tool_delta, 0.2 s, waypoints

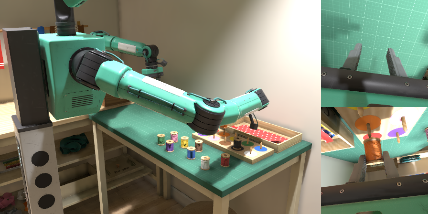R 284 497 1322, -49 63 61, -78 0 -62, 32. L -40 435 1627, 9 99 -12, -79 0 -62, 50. Base. Camera 1395, -1 31 95, 100 2 0

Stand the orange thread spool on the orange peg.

R500499500500500500491 L500500500 B500500500
